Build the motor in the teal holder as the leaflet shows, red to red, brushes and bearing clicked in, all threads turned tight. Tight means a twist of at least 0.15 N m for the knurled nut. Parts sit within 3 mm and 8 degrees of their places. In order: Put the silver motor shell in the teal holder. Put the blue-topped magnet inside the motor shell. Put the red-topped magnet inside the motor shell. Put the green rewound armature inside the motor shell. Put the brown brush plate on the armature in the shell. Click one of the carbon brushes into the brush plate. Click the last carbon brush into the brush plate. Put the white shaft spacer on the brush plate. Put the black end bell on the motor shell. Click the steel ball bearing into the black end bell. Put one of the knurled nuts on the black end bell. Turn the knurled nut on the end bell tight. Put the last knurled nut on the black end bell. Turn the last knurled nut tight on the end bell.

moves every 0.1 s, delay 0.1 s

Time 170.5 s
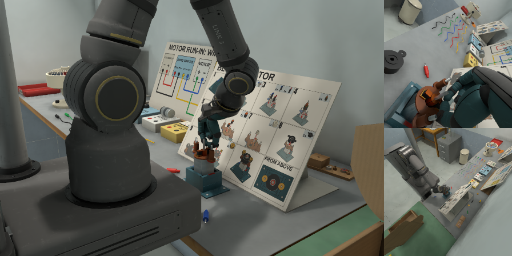C517 R509577456500600500453500588000t515531591i516544592m506537563e489469402

R500502500t500504499
R500503500t500501499i500498499
R501504500t501501498i501496498m500500498
R501504500m500500497
R501504500t500502499
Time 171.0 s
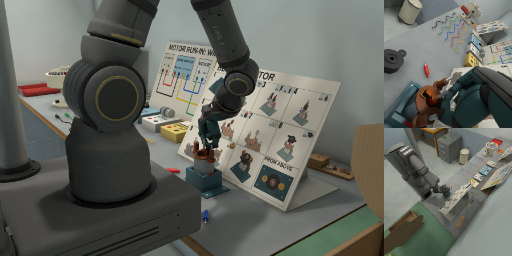C517 R510578456500600500453500588000t515533590i516543592m506537562e489469403

R501504499t500503499m500500497
R501505499t501506497i501495497
R501507499i501494497m500500497
R500508500
R500508500i500495498m500500497
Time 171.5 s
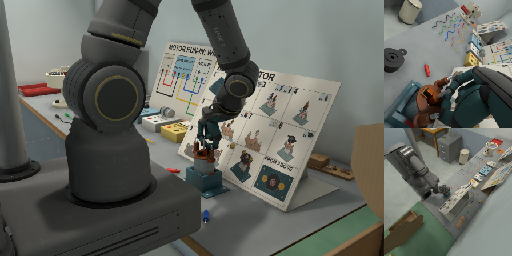C517 R510579456500600500453500588000t515533589i518541590m506537558e490469403

R501509500
R502510500m500500498
R501500501t501506499m500500498
R501500500
Rm500501498
hold
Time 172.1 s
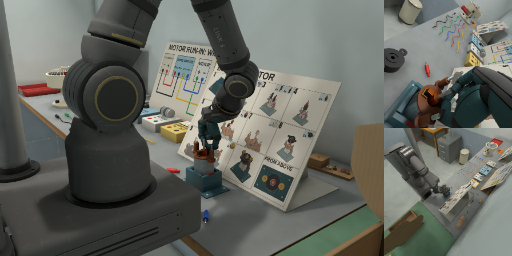C517 R509579456500600500453500588000t514533589i517541590m506537554e490469403

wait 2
R501496500
R501491500t501503499i500498499m500499502
R501485500t500498500i499505500m500500504
R501482499t501494501i499510501m500498507
R501478499i499509501m500499505
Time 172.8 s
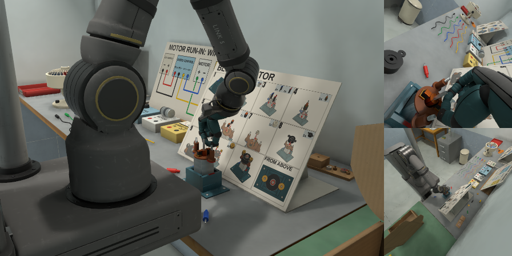C517 R510576456500600500453500588000t514533590i516543591m506537554e488468402

R500477499
R500482500t500498500m499501504
hold
hold
Rm500500501
